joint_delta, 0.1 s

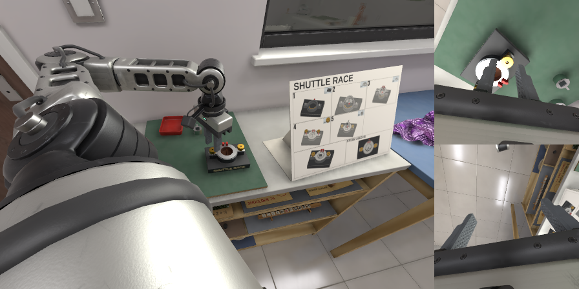R joints 144 37 -103 107 -44 98 -111, 318 -125 372, 0 0 -100, 0 100 0, 110. L joints 111 97 -115 131 -95 88 -141, 284 371 97, 0 0 -100, -6 100 0, 33. Torso joints 355. Base. Head 55 45. Camera 87 67 451, 41 58 -70, 82 -57 0

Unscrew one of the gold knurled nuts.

L499500501500500500495500 B500500500
